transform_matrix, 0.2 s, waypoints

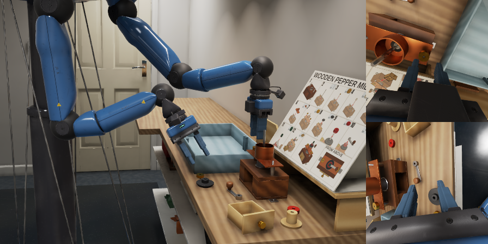R 509 -106 117, 58 -5 -81, -71 -53 -47, 42. L 662 66 164, 1 -1 -100, -59 81 -1, 34. Base. Camera 837 -1233 505, -31 92 -23, 94 33 2
right matrix: 0.403 -0.708 0.579 0.509 -0.849 -0.526 -0.052 -0.106 0.341 -0.471 -0.814 0.117; gripper: 0.042
left matrix: -0.808 -0.589 0.011 0.662 -0.589 0.808 -0.009 0.066 -0.003 -0.014 -1.000 0.164; gripper: 0.034
base: 0.000 0.000 0.000

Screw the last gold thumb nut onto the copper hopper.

right matrix: 0.403 -0.709 0.579 0.509 -0.849 -0.526 -0.052 -0.105 0.342 -0.471 -0.814 0.116
left matrix: -0.573 -0.818 0.048 0.657 -0.818 0.569 -0.079 0.147 0.037 -0.085 -0.996 0.175; gripper: 0.025
base: 0.000 0.000 -0.001
